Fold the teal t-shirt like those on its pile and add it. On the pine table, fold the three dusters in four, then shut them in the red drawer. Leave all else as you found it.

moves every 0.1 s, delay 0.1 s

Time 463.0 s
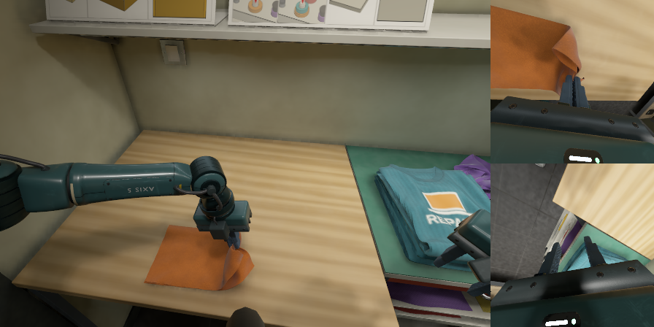C540 R591602299500598518442486580045e635544230 L493628330521598496596478484003e413558306 E500540

L480490503499502491500
L480494503499502491500
L479497502498501490500
L478499503498500489500
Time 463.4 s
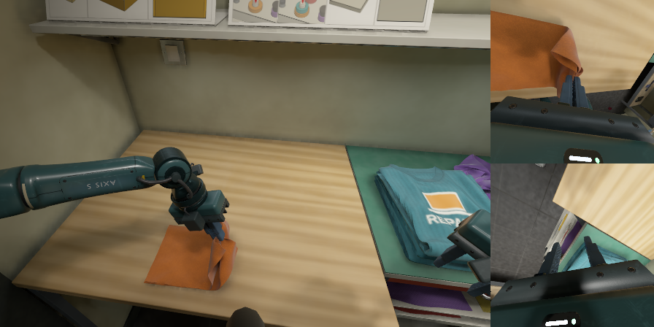C540 R591602299500598518442486580045e635544230 L484623332534594494592465480003e401558299 E500540

L476500504498500488500
L476501504498500488500
L477501504498500488500
L478502503497500488500
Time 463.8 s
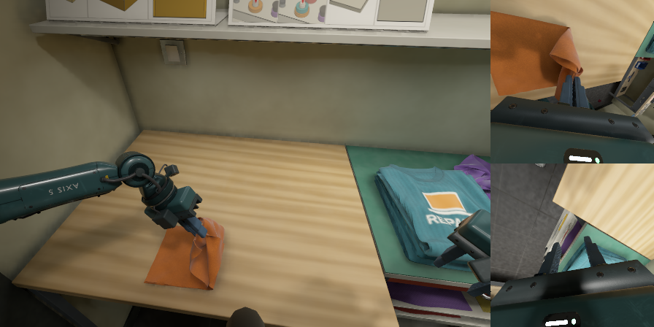C540 R591602299500598518442486580045e635544230 L474622333551586491584449482003e391560290 E500540

L478505503497499489500
L479508503497499490500
L480512502497499490500
L482514502497498490500
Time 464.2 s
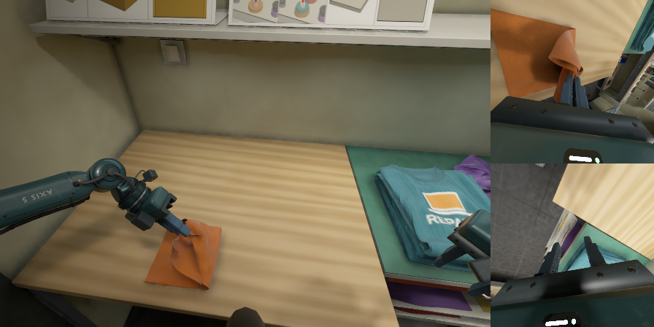C540 R591602299500598518442486580045e635544230 L465624334565575488574434485003e386564283 E500540

L487512502498499492500
L492507501499500496500
L497503500
hold
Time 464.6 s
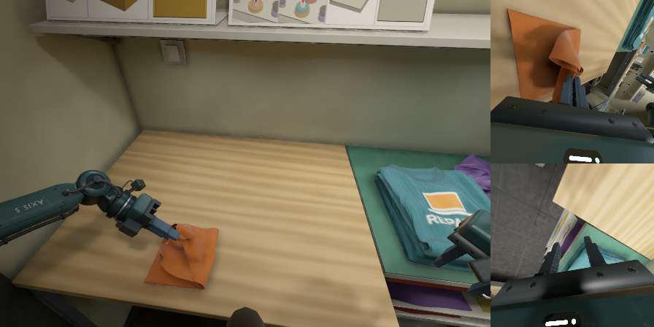C540 R591602299500598518442486580045e635544230 L459629335573567487566426488003e386568280 E500540

hold
hold
L500500500500500499500
hold
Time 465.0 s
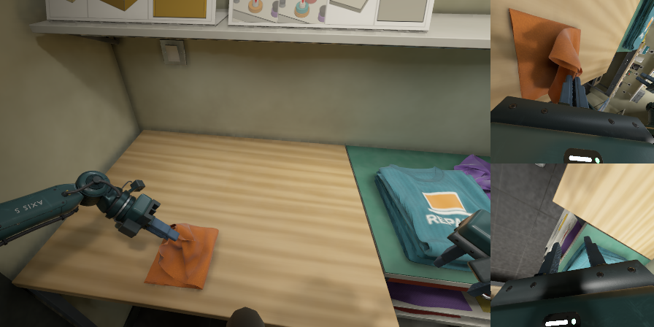C540 R591602299500598518442486580045e635544230 L458629335573567487566426488003e385568280 E500540

hold
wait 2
L500500501501501500500
L499501503504503500500
L498502505507506500500
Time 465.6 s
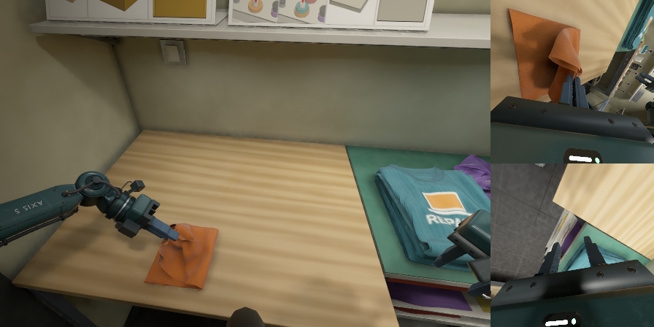C540 R591602299500598518442486580045e635544230 L458629335574566487565425487003e386568280 E500540

L497503505510509499500
L497504505511510499500
L497506505511510499500
L497506505511510499500
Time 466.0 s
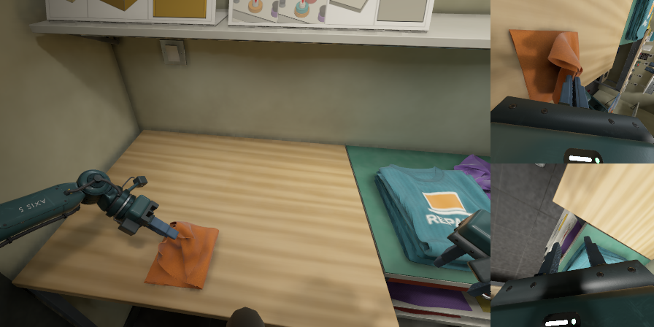C540 R591602299500598518442486580045e635544230 L457631337573567487562428469003e387569281 E500540

L496507504511510499500
L495508502511510499500
L495508502511509500500
L495508502508506500500
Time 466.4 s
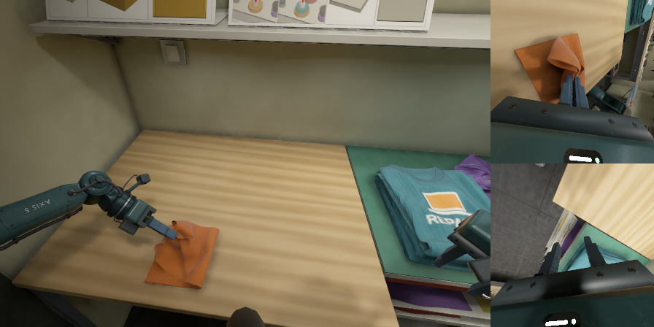C540 R591602299500598518442486580045e635544230 L455634339572568487554433449003e388571281 E500540

L495510501
L495512500501501501500
L495512500
L496510500500500501500
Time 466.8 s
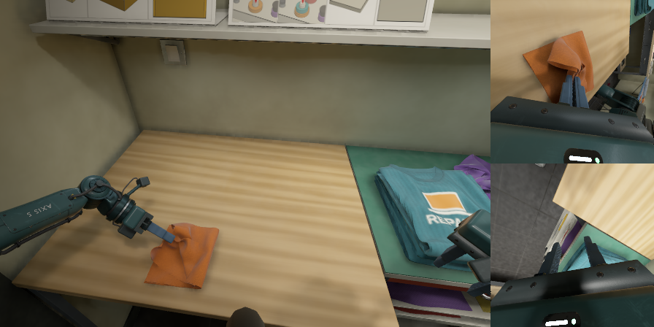C540 R591602299500598518442486580045e635544230 L453638340571570488551438440003e389573281 E500540

L497506500
hold
hold
hold
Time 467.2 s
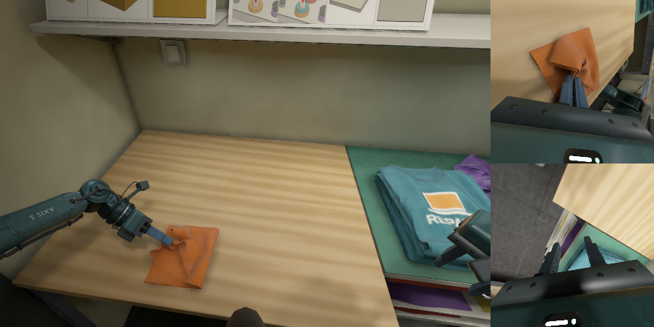C540 R591602299500598518442486580045e635544230 L452641340570570488551438441003e390574281 E500540

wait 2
L500500500499498501500
L499501499497497501500
L498501497494494502500
L497501495492491503500
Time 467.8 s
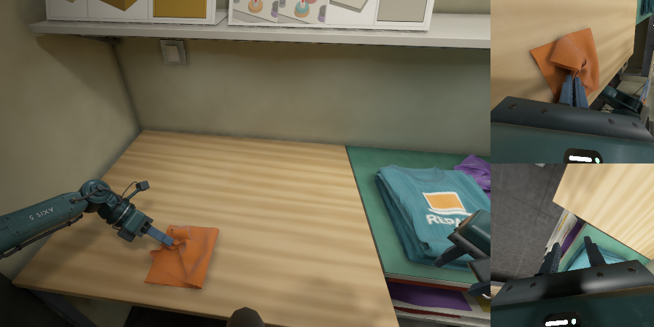C540 R591602299500598518442486580045e635544230 L452641339570571488553438443003e390574281 E500540

L496502495491490503500
L497502495491490503500
L497502495491490503500
L497502495491491504500e497494501
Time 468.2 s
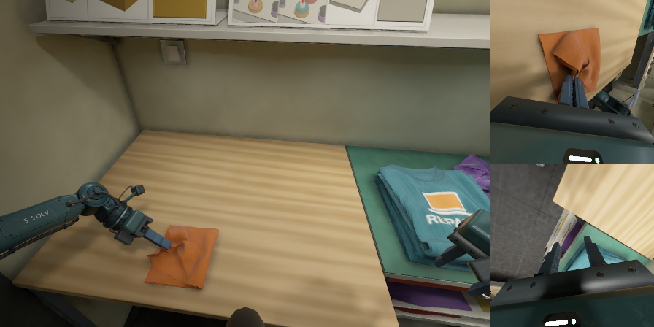C540 R591602299500598518442486580045e635544230 L450642337568572489564434460003e388573280 E500540

L498502495491490504500
L498502496491490504500
L497503496491490504500
L497502496492490504500
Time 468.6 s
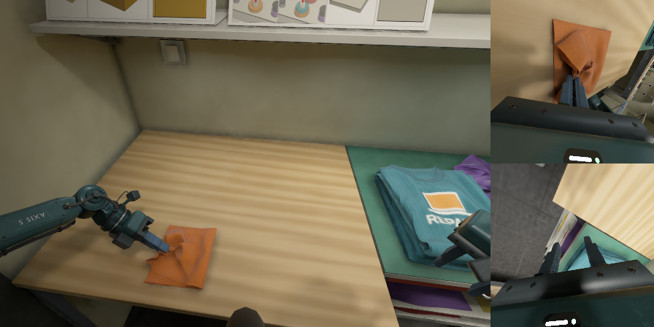C540 R591602299500598518442486580045e635544230 L449643335565575489572434480003e386570279 E500540

L498502497494493503500
L499501498496496502500
L500501499498498501500
hold
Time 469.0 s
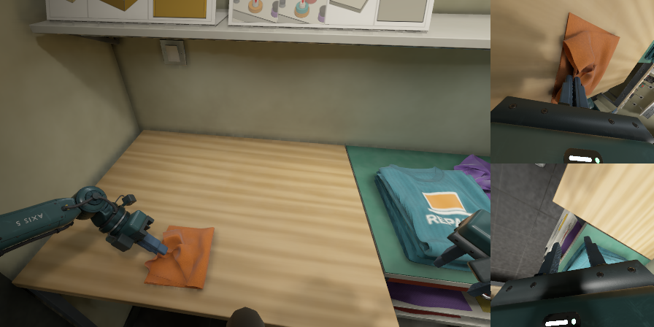C540 R591602299500598518442486580045e635544230 L448644334563577489577436495003e385569279 E500540

hold
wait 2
L500500500501501500506
L500499501502502501500
L500499501503502502506
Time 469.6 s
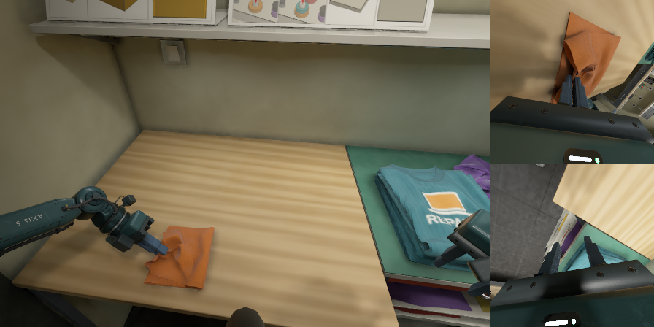C540 R591602299500598518442486580045e635544230 L448644334563577489577436495008e385569279 E500540

L500498501503502503500
L500498501502503503505
L499498502502503503500
L497498501503502503503
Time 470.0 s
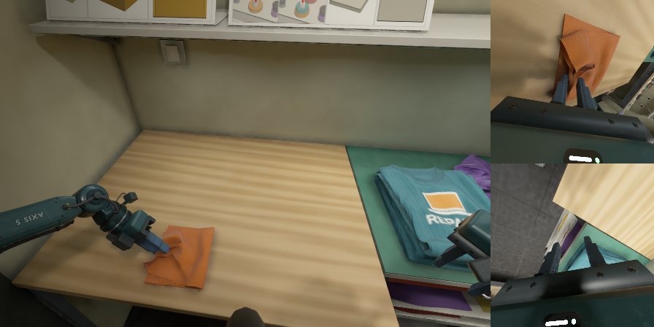C540 R591602299500598518442486580045e635544230 L448643334559580490579440489019e385568279 E500540

L491498501502501506500
L485497503502500508503
L482496504502500509500
L483494502501501509504
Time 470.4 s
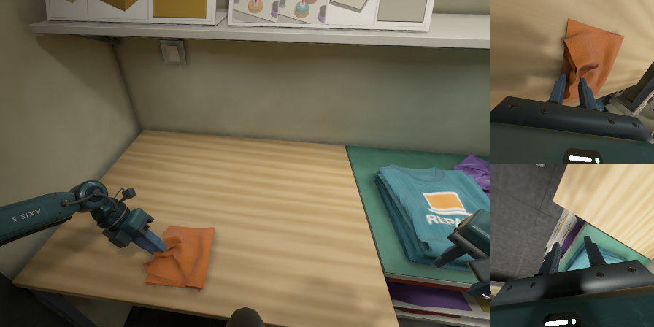C540 R591602299500598518442486580045e635544230 L444642335552585492584447486025e384566279 E500540

L485489503501501508500
L487484503502501507503
L489478503502502507500
L491474504502502506500
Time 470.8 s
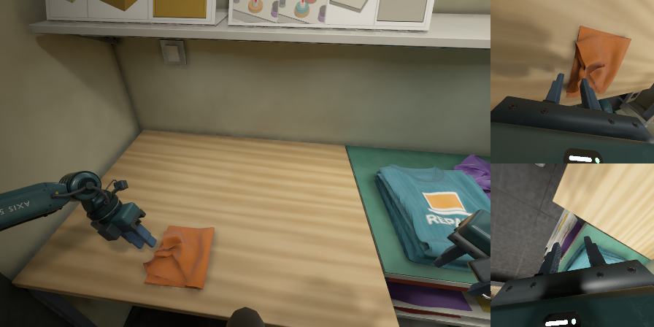C540 R591602299500598518442486580045e635544230 L438638336541591493589459483032e382561279 E500540

L494479503501501504500
L497486501500501503500
hold
L500498501
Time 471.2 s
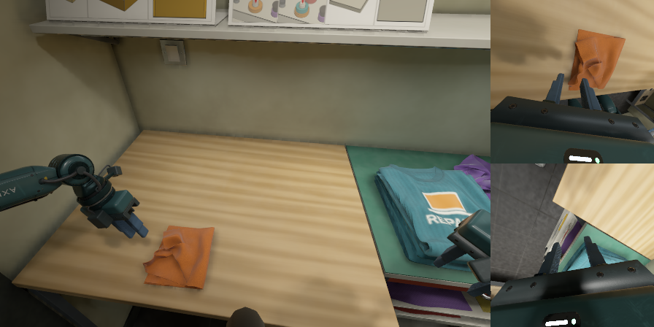C540 R591602299500598518442486580045e635544230 L435628338534594494592465481032e380557278 E500540

hold
hold
R493501501500502501500
R485502502500503502495 L500500501
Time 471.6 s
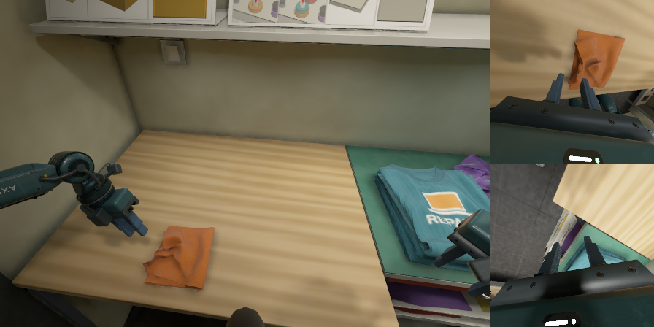C540 R591602299500598518442486580045e635544230 L435628338534594494592466480032e380556279 E500540

R473504504499504504500 L500501502500499501500
R462505506499507506494 L501501503500499501496
R458506507499508507500 L501501503500500501500
R457506507499507507497e493486543 L501501503500500501500
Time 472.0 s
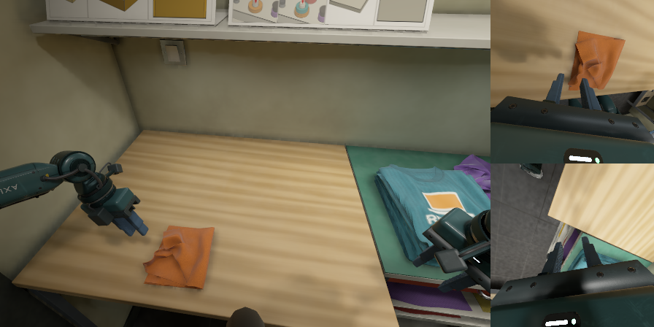C540 R579604301496598517450483585037e635541241 L435628339533594494592467481028e381557279 E500540

R457507506500507507500e490485544 L502501503500500502500
R458507507500508507497 L501501504500500502496
R458508507499508507500 L501501504500499501500
R457508507499508508497 L502501503500499501500
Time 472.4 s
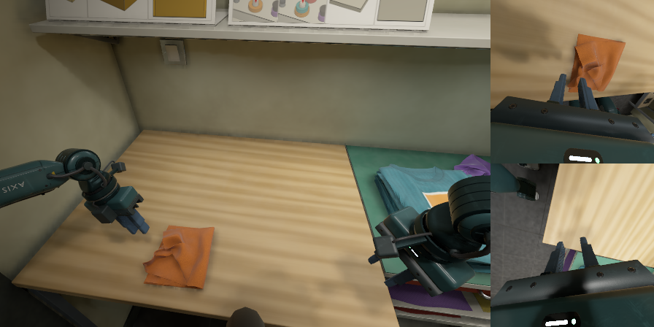C540 R560607304487598517462480590031e631535261 L436628340531595494593469481024e382557281 E500540

R457508507500508508500 L502501503
R458508507500507507497 L502501503501500501496
R459509507500507507500e474505536 L502501504501500502500
R458509507500508508497e473507533 L503502504
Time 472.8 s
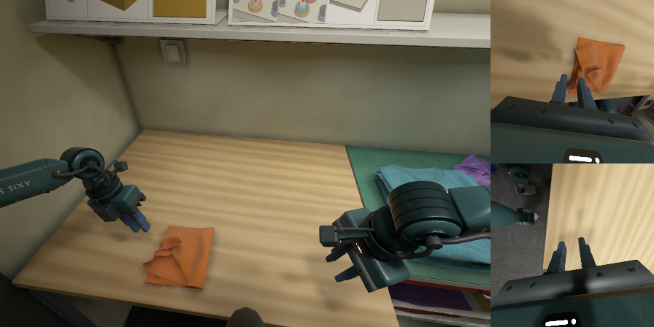C540 R541611307479596517475477594025e622535280 L436629342529595495594470482020e383557282 E500540

R458509508500508508500e473511530 L503502503500499501500
R458509507499507507497e472514528 L503502503500499501496
R459509507499507507500e471515525 L502502504500500501500e502500502
R459510508500508507497e471517521 L502502504500500501500e504498506
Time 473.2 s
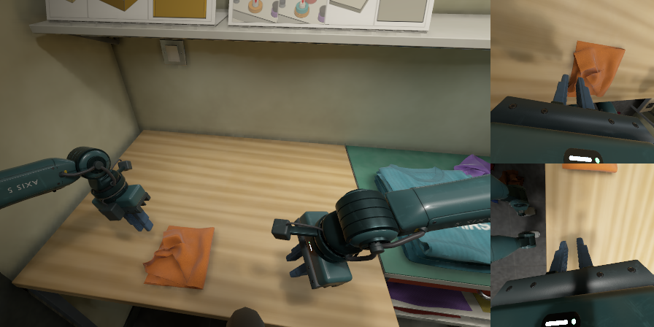C540 R522615310470594519489477597019e609539294 L438630343527596496594472483016e385558284 E500540

R459510508500508508500e470518519 L503502503500499501500
R458510507500507508497e471521516 L504502503500499502496
R459510507500507507500e472523513 L504502503
R459510508500508507500e470523511 L503502504500500501500
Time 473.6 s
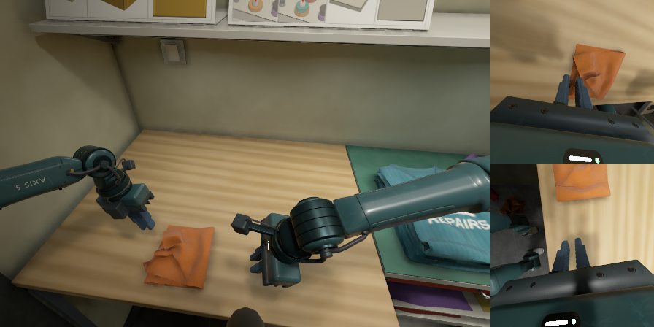C540 R504619313462590522503478597013e595547303 L439631345525597496595474483012e386557286 E500540

R458511508499507507500e469523509 L503504504500500501500
R457512508498506506496e466521508 L505504503500500501497
R455512508497506506500e463520506 L506504503
R452513509497506506500e460520504 L508505504
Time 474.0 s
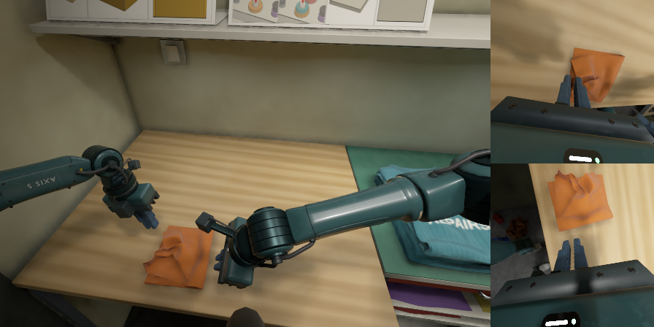C540 R485624317456587524515481597007e580557308 L441632346524597496596476483008e388558288 E500540

R451514510496506505500e457518502 L510506504
R451515511496506505500 L510507504
R454515511497506505500 L510507504
R458515510497506505493 L509508503500500500492
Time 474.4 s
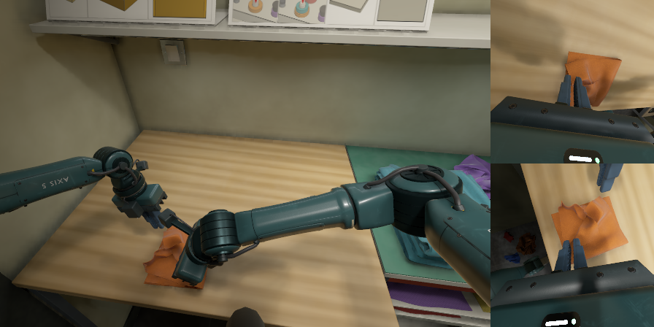C540 R463631321451584523526489596007e561566309 L445635348524597496596476484008e392560291 E500540

R465514508496505505500 L508508503
R472514507496505505500 L506508503
R483513505498505504500 L504508501
R491512503499503503500 L501509500
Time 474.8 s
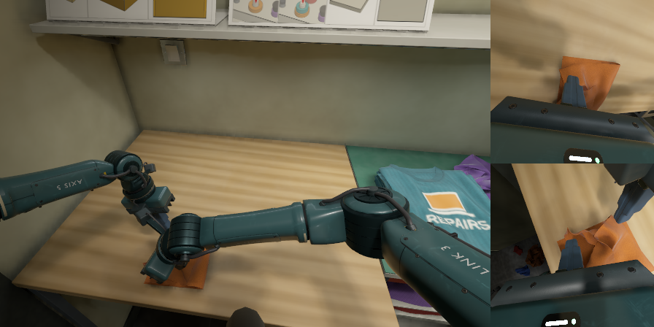C540 R447637325447582521534498594000e547573305 L448638349524597496596476484000e395562293 E500540

R496512502499501502500 L500509500
R498511502 L500509500
R499511501 L500510500
R499509500 L500511500
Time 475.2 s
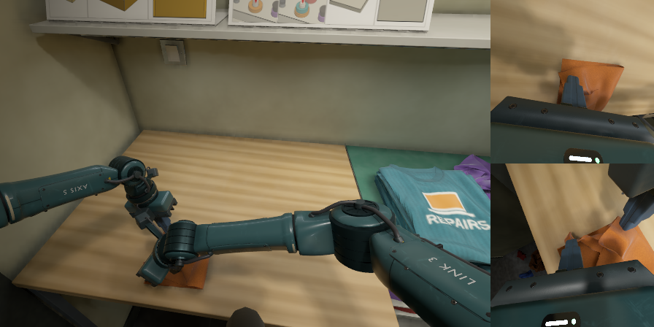C540 R444643326445581521537501593000e544577303 L448642349524597496596476483000e396564293 E500540

R500506500 L501508500
R500504500 L500505500
hold
hold
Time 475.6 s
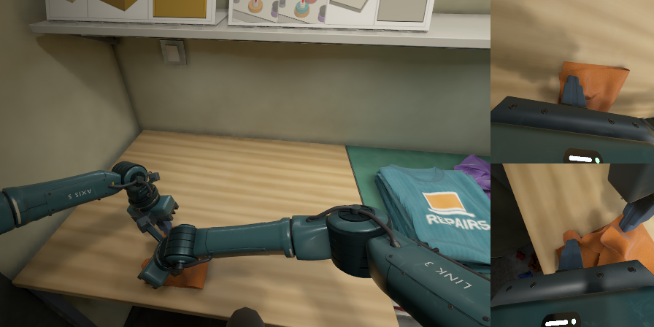C540 R443646326445581522537500593000e543578302 L448646349524597496596476483000e397565294 E500540

hold
L500501501
hold
L500502500
R500502500 L500502500
R500502499 L500502501
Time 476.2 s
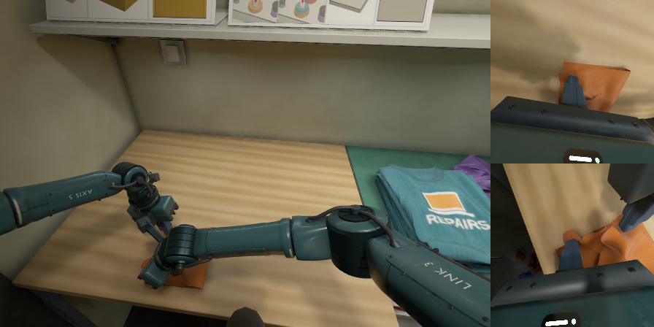C540 R443646326445581522537500593000e543578302 L448646350524597496596476484000e397565294 E500540

R500502498 L501502503
R500502496 L501501504
R500502495 L501501505
R501502494 L501502507
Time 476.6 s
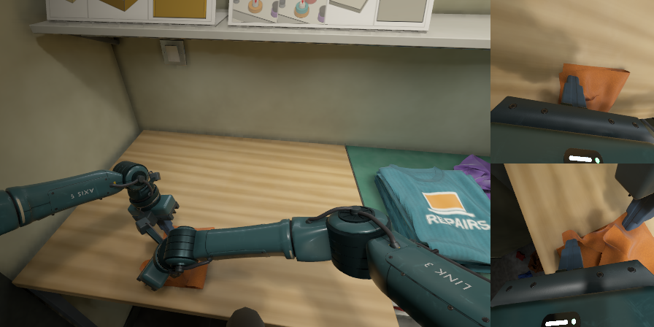C540 R443646325445581522537500593000e543578302 L449646351524597496596476484000e398566294 E500540

R501502493 L502501508
R501502492 L502501508
R500502491e500499500 L502502509
R500502493 L502501507
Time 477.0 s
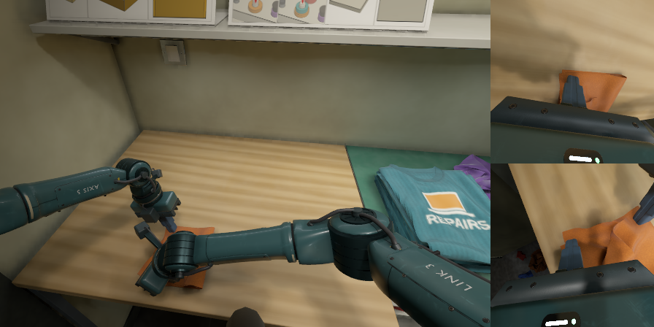C540 R443646322445581522537500593000e544579302 L449646354524597495596476484000e400566296 E500540

R500502495 L501501505
hold
hold
hold
R501500499 L500499500
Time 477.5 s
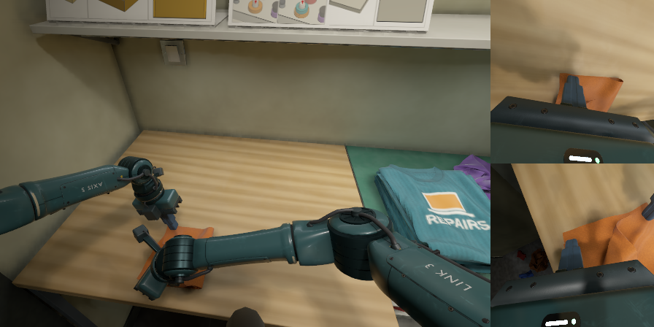C540 R443646321445581522537500593000e544579302 L450646355524597496596476484000e402566297 E500540

R501497499 L500496500
R501492499 L500491500
R501488500 L500487500
R503486500500500499500 L500486500500498500500
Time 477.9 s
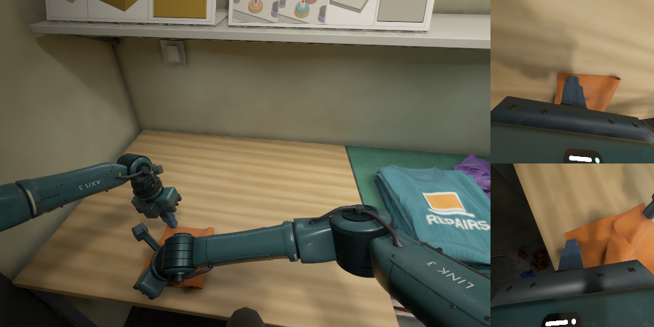C540 R444643320445581522537500593000e545578302 L450644355524597496596476483000e402565297 E500540

R505485499500500498510 L500488501500497500510
R512484499500500497506 L500489500499495501508
R521484498501500497505 L500490499498492502508
R530484497501500496500 L499491499498492502500
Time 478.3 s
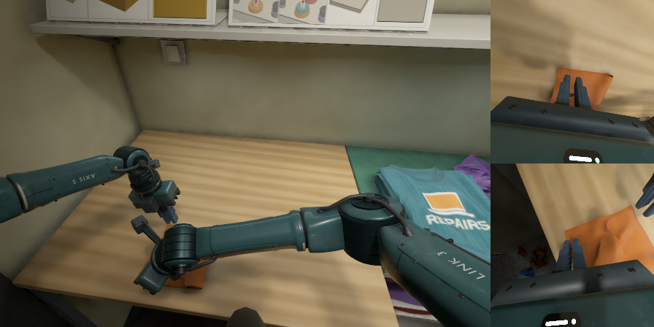C540 R448636320448582522537499593002e548574305 L450638355523597496597477490006e400563296 E500540

R538483496500500496500 L499491499499492502506
R544483496500500496500e537482508 L499492498499491502500
R547483495500500495504 L500493497498491502504
R549484495500500495500 L500493497498492502500
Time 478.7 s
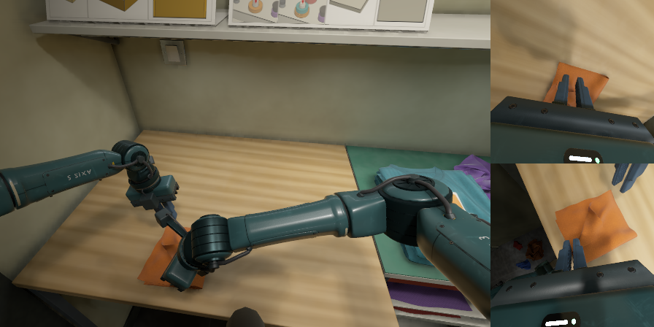C540 R465628318453585523537495593010e562568308 L449634355520598497598480504018e398560296 E500540

R549485495500500496500 L499494498498492502504
R548486495500500496500 L499496498498492502500
R545487496500500495505 L499497497499492502503
R542489496499501495500e532481493 L500498497500492501500
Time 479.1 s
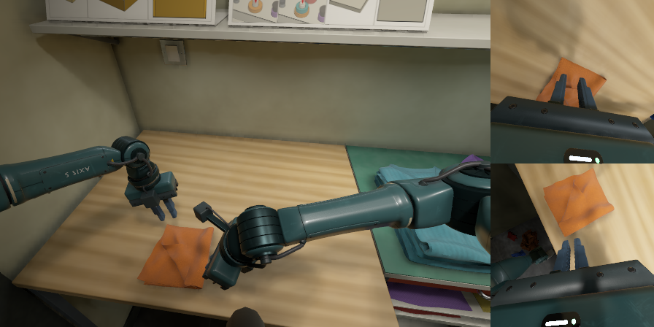C540 R486621315458588524537492593014e580561307 L449632353517598497597483516025e398559296 E500540

R541490495498503495504 L500498498500492501500
R541490495497504495500 L501498497500493501500
R541490496497504496503 L502499497500493501505
R540490496498503496500 L503499497500493502500
